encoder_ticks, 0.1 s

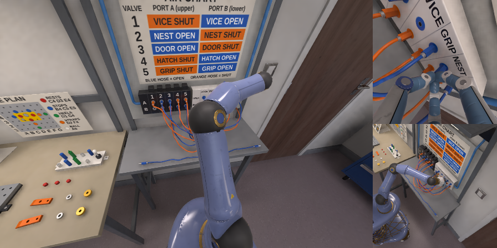R joints 158 -35 98 89 81 68 -14, 623 -224 256, 74 3 -67, 37 -85 37, 0, tips 0 -7 146, 6 4 147, -9 4 147. Torso joints 424. Base. Head -10 41. Camera 22 136 617, 74 -13 -66, -18 -98 0
3848,1645,3168,3057,2968,2816,1886,0,0,-7,146,6,4,147,-9,4,147,424,0,0,2048,1933,2515

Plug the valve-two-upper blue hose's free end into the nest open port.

3837,1654,3162,3074,2967,2813,1874,1,0,5,140,7,4,147,9,-5,135,424,0,0,2048,1933,2515
